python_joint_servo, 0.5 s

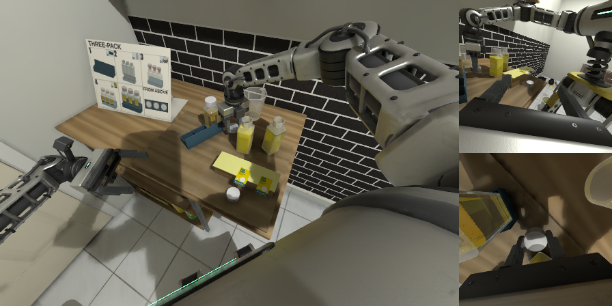R joints 91 31 -119 66 -76 64 24, 548 -242 51, 0 0 -100, 12 -99 0, 41. L joints 45 40 -59 71 -31 90 -102, 398 105 155, -43 -90 0, -90 43 0, 95. Torso joints 413. Base. Head -24 52. Camera 109 -30 499, 56 -25 -79, -41 -91 0
right.servo_j([1.587, 0.543, -2.085, 1.146, -1.334, 1.121, 0.421])
right.gripper.move(0.041)
left.servo_j([0.782, 0.691, -1.032, 1.244, -0.544, 1.569, -1.774])
left.gripper.move(0.095)
torso.move(0.413)
base.move(0.000, 0.000, 0.000)
head.move(-0.418, 0.909)

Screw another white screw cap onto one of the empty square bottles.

right.servo_j([1.721, 0.603, -2.010, 1.234, -1.326, 1.287, -0.518])
right.gripper.move(0.031)
left.servo_j([0.781, 0.689, -1.033, 1.241, -0.546, 1.570, -1.776])
torso.move(0.414)
